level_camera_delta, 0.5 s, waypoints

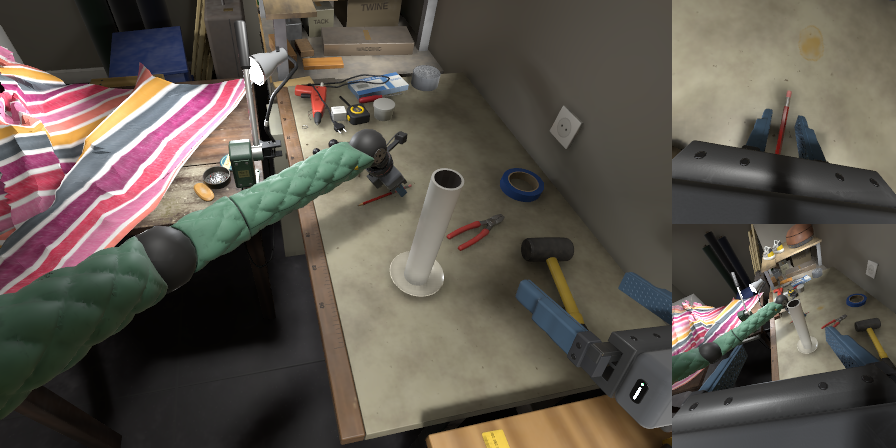R 244 315 193, -21 37 90, 98 13 17, 110. L 191 744 778, 49 83 26, 47 0 -88, 33. Camera 761, 2 76 65, 100 -3 0

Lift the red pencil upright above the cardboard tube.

R500500500500500500500 L500502500500501499495
